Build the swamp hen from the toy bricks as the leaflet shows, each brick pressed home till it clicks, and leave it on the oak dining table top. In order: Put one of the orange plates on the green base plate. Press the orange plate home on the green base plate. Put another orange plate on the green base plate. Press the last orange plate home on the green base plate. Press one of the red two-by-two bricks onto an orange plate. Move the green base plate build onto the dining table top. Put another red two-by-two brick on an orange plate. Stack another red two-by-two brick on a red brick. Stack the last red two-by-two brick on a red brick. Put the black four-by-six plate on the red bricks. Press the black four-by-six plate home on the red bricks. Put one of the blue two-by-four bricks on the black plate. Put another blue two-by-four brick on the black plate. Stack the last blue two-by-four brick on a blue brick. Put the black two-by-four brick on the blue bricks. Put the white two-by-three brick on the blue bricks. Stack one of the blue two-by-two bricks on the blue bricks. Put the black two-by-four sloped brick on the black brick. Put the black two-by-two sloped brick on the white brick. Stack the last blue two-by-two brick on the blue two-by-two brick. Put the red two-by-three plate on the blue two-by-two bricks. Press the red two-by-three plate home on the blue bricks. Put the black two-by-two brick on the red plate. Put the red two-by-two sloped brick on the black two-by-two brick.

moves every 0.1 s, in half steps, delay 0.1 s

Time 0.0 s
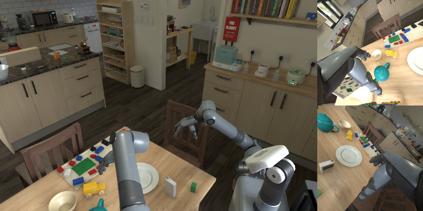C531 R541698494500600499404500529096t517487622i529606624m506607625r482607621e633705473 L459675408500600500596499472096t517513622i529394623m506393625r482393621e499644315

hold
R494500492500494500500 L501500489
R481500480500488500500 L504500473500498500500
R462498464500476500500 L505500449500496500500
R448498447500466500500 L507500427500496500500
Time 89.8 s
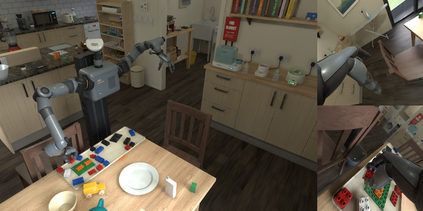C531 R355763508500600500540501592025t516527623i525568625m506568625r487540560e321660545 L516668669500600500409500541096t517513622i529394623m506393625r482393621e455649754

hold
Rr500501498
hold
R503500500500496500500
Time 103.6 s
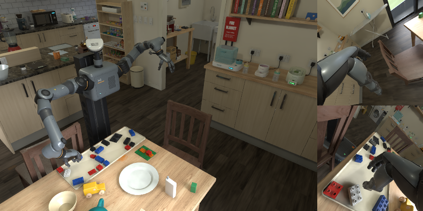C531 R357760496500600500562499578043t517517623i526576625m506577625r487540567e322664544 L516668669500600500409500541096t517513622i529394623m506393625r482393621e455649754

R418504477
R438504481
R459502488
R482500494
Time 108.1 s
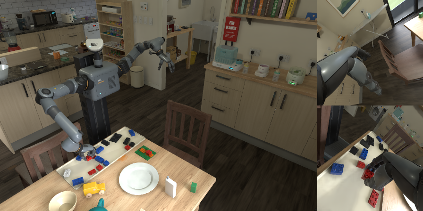C531 R387760511499600500563501578025t516525623i525567625m506567624r486543557e324662543 L516668669500600500409500541096t517513622i529394623m506393625r482393621e455649754

R599494538
R597494536500502500500
R597496536500502500500e548512483
R597496536e554512484
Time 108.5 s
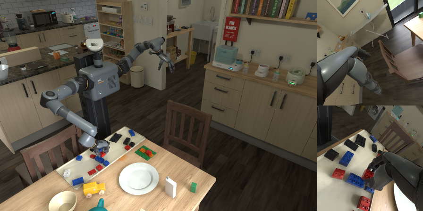C531 R408759519498600499564502577025t516525623i525567625m506567624r486543557e332665539 L516668669500600500409500541096t517513622i529394623m506393625r482393621e455649754

R599494538e558512486
R597496536500500500500e561514489
R597496536e568512491
R599496538
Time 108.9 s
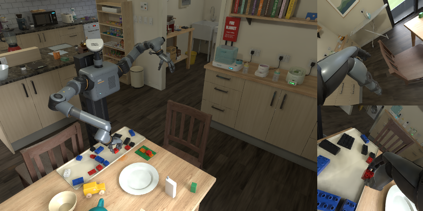C531 R430758527497600499564502577025t516525623i525567625m506567624r486543557e345668536 L516668669500600500409500541096t517513622i529394623m506393625r482393621e455649754

R597498536
R597498536
R597498536e579514507
R597500536e584512514
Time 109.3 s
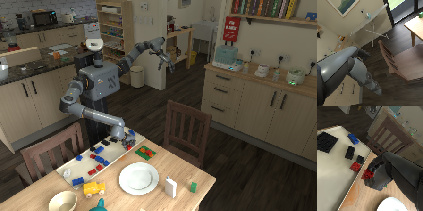C531 R452758535497600499564502577025t516525623i525567625m506567624r486543557e361672536 L516668669500600500409500541096t517513622i529394623m506393625r482393621e455649754

R591502534t507536485
R578504529
R551512518499502498500
R523520509
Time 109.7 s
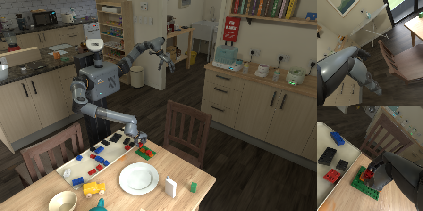C531 R470759541497600499564502577025t518525623i525567625m506566624r486543557e378675539 L516668669500600500409500541096t517513622i529394623m506393625r482393621e455649754

R505516503
R500506500500500500500
hold
hold
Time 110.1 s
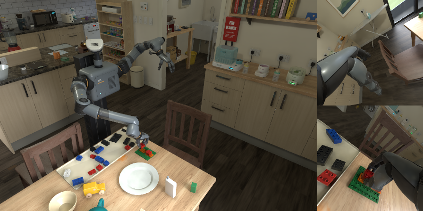C531 R472761542497600499564503577025t518525623i525567625m506566624r486543557e381678540 L516668669500600500409500541096t517513622i529394623m506393625r482393621e455649754

R503506500499494498500
R503514500499488498500
R503518500500490500500t504537485m500483492
R503518500
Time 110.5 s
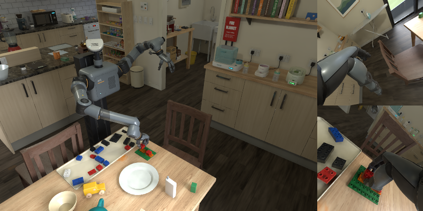C531 R472763542498600498560503580025t518525623i525567625m506566624r486543557e383679541 L516668669500600500409500541096t517513622i529394623m506393625r482393621e455649754

R500518500
R498518501
R499516498
R502510499
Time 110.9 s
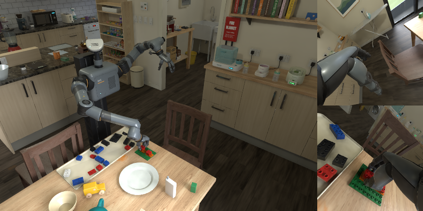C531 R472767542497600499559503580025t518525623i525567625m506566624r486543557e384682542 L516668669500600500409500541096t517513622i529394623m506393625r482393621e455649754

hold
hold
R498502501
hold
hold
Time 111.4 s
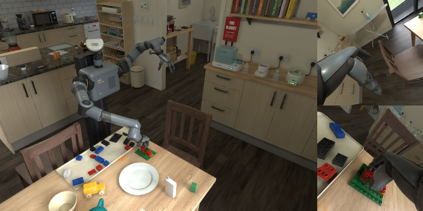C531 R472768542498600498559503580025t517525623i525567625m506566624r486543557e385683542 L516668669500600500409500541096t517513622i529394623m506393625r482393621e455649754

R500502500500502500500t504536486m500483493
R498502501500504500500
R498502501500504500500
R498502501e497492500
R498500501500502500500
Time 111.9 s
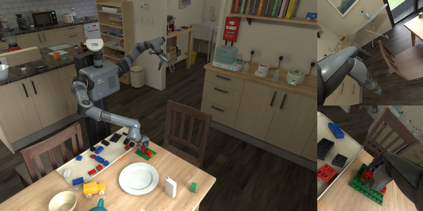C531 R472768542497600498561503579025t517525623i525567625m506567624r486543557e384683542 L516668669500600500409500541096t517513622i529394623m506393625r482393621e455649754

R498500501
R498502501
R498504501
R500510500
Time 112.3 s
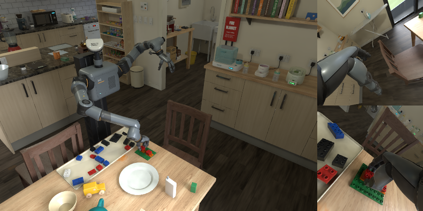C531 R472768542498600498562503579025t517525623i525567625m506567624r486543557e384682542 L516668669500600500409500541096t517513622i529394623m506393625r482393621e455649754

R500516500
R498522501
R498528501
R499528498501500502500
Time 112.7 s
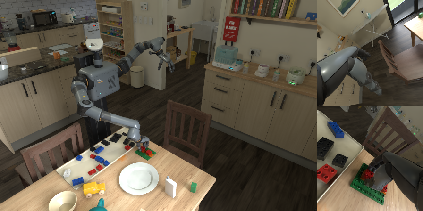C531 R472769543498600498562503579025t517525623i525567625m506567624r486543557e384683542 L516668669500600500409500541096t517513622i529394623m506393625r482393621e455649754

R499530498
hold
hold
R497514500t503528491i499485496m500487495
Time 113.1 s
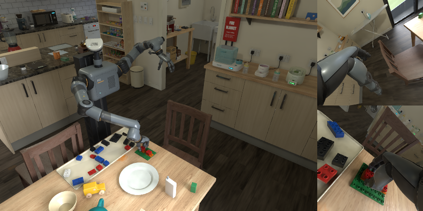C531 R472769543498600498562503579025t517525623i525566625m506566624r486543557e385683543 L515668670500600500409501541096t517513622i529394623m506393625r482393621e455649754

R497500500t501510498i500495499m500495499
R499500498t500499500i500501500m500501500
Rt500499500
Rt500499500i500502500m500502500
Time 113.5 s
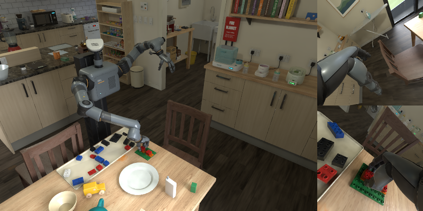C531 R472769542497600499562503579029t517523623i525568625m506568625r486543557e384683542 L516669669500600500409500541096t517513622i529394623m506393625r482393621e455649754

R498498501t500498500i500502500m500502500
R500482500t500495500i501506500m500505500r500499502
R497464500t500497500i500503500m500503500r500499504e494474492
R490448503500492500500t500495500i501506500m500506500r500498506e487466490
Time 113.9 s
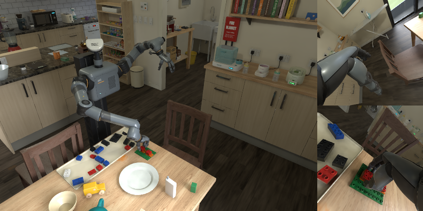C531 R472767542497600499562503579036t516520623i526572625m506571625r487542558e383682542 L516668669500600500409500541096t517513622i529394623m506393625r482393621e455649754

R479444507500484500500t500498500r500498506e481470490
R475462508502464499500r500499505e496486498
R473486505502444499500r500500504
R470502507500436500500
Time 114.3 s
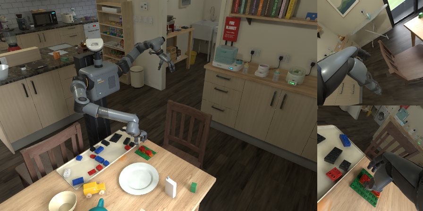C531 R468757544498600498545502589043t516517623i526576625m506576625r487540564e381676540 L516668669500600500409500541096t517513622i529394623m506393625r482393621e455649754

R465506508500436500500
R461506509500436500500r500500501
R459506510501436502500e518504509
R459506510501434502500e515498508
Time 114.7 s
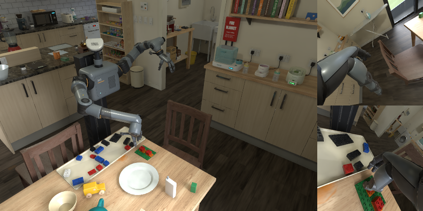C531 R460758546500600498498502600043t516517623i526577625m506576625r487540566e384679542 L516668669500600500409500541096t517513622i529394623m506393625r482393621e454648754

R461506509502434499500e512496505
R462506511500436500500e508496504
R461506512501438502500
R464504509501442502500
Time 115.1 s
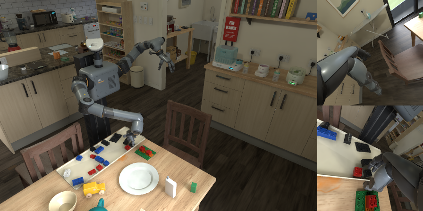C531 R451759548501600499451501587043t516517623i526577625m506576625r487540567e387679543 L516668669500600500409500541096t517513622i529394623m506393625r482393621e455649754

R470504507501450502500
R478504505500464500500
R485504504500478500500
R491502502498490501500
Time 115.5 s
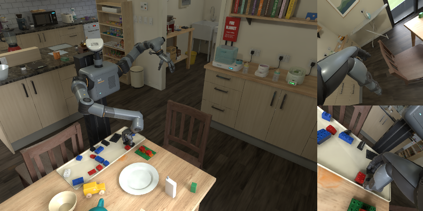C531 R446760550501600500425500567043t516517623i526577625m506576625r487540567e386679543 L516668669500600500409500541096t517513622i529394623m506393625r482393621e454649754

R497500500
R500498500500500500500
R500500500
R499502498
R494514492
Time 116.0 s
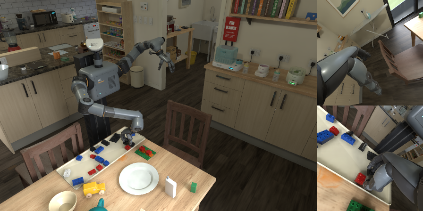C531 R445760550500600500423500564043t516517623i526577625m506576625r487540567e386679542 L516668669500600500409500541096t517513622i529394623m506393625r482393621e454649754

R491526486
R493532488501500502500
R496530495e509510505
R500524500
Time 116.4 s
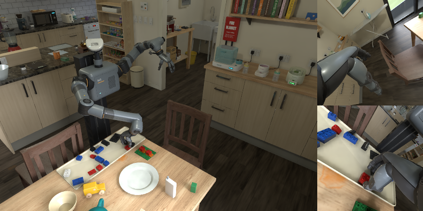C531 R443765548500600500423500564043t516517623i526577625m506576625r487540567e386681543 L516668669500600500409500541096t517513622i529394623m506393625r482393621e454649754

R501516502
R500510500
R498506501
R495502504
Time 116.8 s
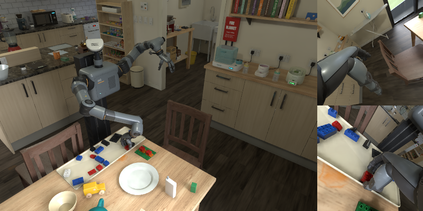C531 R443769548500600500423499564043t516517623i526577625m506576625r487540567e387683544 L516668669500600500409500541096t517513622i529394623m506393625r482393621e455649754

R492500506
R491502508
R491504508
R493504504
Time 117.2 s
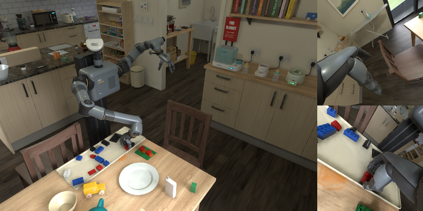C531 R442769549500600500423500564043t516517623i526577625m506576625r487540567e386683543 L516668669500600500409500541096t517513622i529394623m506393625r482393621e455649754

R498506501t501503500i500497500m500497500
R500506500t501505500i499494500m500495500
R500504500m500495500
R500502500t500504500i499494500m500495500
